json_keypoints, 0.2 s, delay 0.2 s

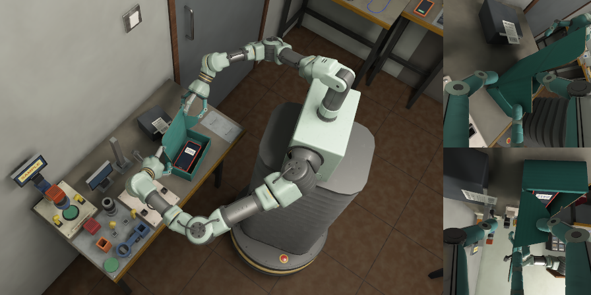R 553 -41 166, 16 80 -59, -86 40 32, 68, tips 0 -42 146, 36 21 147, -37 21 147. L 569 196 165, 6 -81 -58, -8 -58 81, 68, tips 0 42 147, 36 -21 147, -36 -21 146. Base. Camera 134 849 1647, 13 -46 -88, -93 -36 5
{"right": {"points": [534.8, -136.7, 235.8, 591.5, -58.9, 151.7, 515.4, -23.6, 179.5], "thumb": [0.0, -42.1, 146.4], "index": [36.5, 21.1, 146.7], "middle": [-36.6, 21.4, 146.9]}, "left": {"points": [561.7, 293.8, 234.2, 565.6, 170.7, 200.4, 572.4, 221.6, 129.3], "thumb": [0.0, 42.0, 146.7], "index": [35.8, -20.9, 146.6], "middle": [-36.5, -21.0, 146.2]}, "base": [0.0, 0.0, 0.000]}

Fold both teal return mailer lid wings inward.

{"right": {"points": [543.2, -147.7, 227.4, 596.2, -69.6, 140.9, 529.4, -28.1, 183.7], "thumb": [0.0, -42.3, 146.4], "index": [36.9, 23.1, 146.6], "middle": [-35.9, 21.2, 146.2]}, "left": {"points": [570.9, 305.2, 226.5, 584.6, 180.9, 199.2, 573.2, 227.8, 124.6], "thumb": [0.0, 42.0, 146.6], "index": [36.2, -21.3, 146.8], "middle": [-38.4, -20.5, 146.3]}, "base": [0.0, 0.2, 0.000]}
